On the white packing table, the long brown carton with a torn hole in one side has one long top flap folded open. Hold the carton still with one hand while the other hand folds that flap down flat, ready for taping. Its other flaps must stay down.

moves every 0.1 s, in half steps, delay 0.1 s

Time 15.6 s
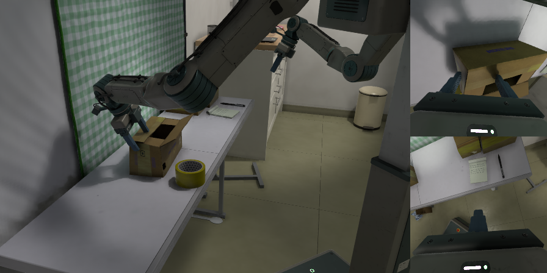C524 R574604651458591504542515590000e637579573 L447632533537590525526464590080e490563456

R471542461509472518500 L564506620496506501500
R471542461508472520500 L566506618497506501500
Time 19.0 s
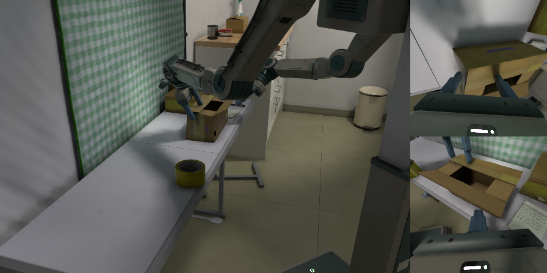C524 R533633629430567475467500594000e624575571 L491632601538590522532465588080e520577513

R480448502
R479448506
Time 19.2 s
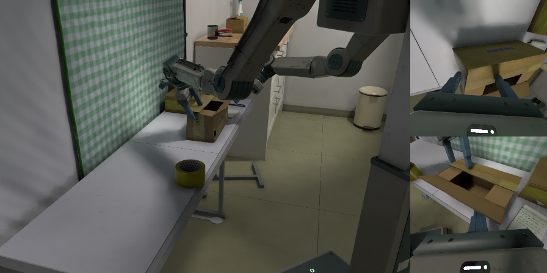C524 R531629629430567475467500594000e622574571 L491632601538590522532465588080e520577513

R470452509
R461460510
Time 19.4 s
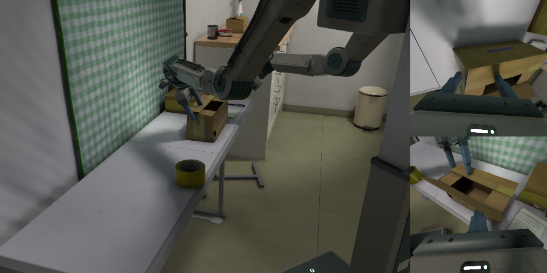C524 R529625629430567476467500595000e620574570 L491632601538590522532465588080e519577513

R452472512
R449484515
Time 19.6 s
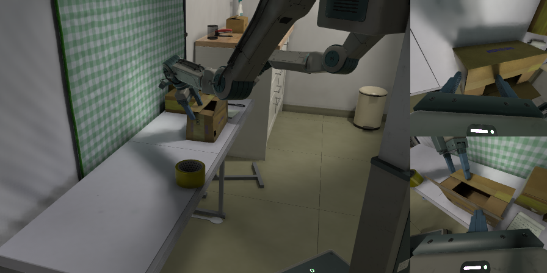C524 R525622630430567475467500595000e618572571 L491632601538590522532465588080e519577513

R448500517
R451514515
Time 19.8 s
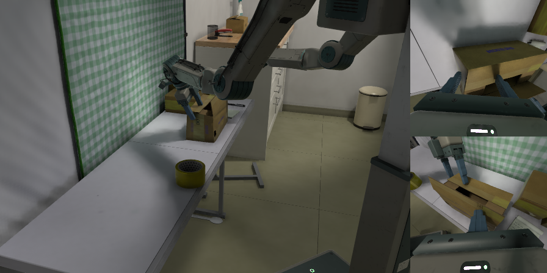C524 R521621632430567475467500594000e615569574 L491632601538590522532465588080e520577513

R458524512
R468530508
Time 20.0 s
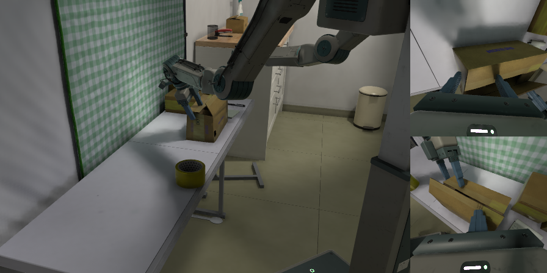C524 R516623633430567475467500594000e612564578 L491632601538590522532465588080e520577513

R481530506
R491524503
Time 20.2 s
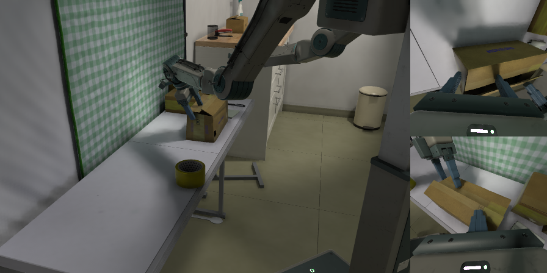C524 R513626634430567475467500594000e609559582 L491632601538590522532465588080e520577513

R499516502
hold
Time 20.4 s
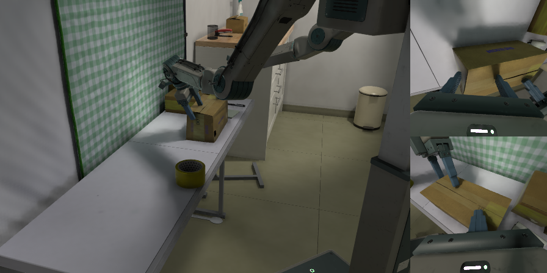C524 R512628634430567475467500594000e608555586 L491632601538590522532465588080e520577513

hold
hold
